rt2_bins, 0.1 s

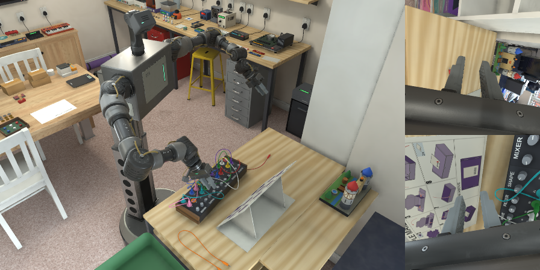R 535 -237 1006, 54 6 -84, -84 1 -54, 25. L 573 501 1126, 71 0 -71, 66 -34 67, 24. Base. Camera 938 -1172 2115, -34 71 -62, 91 42 -2

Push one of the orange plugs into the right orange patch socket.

0 133 117 128 122 129 142 198 128 128 128 128 128 128 199 128 128 128
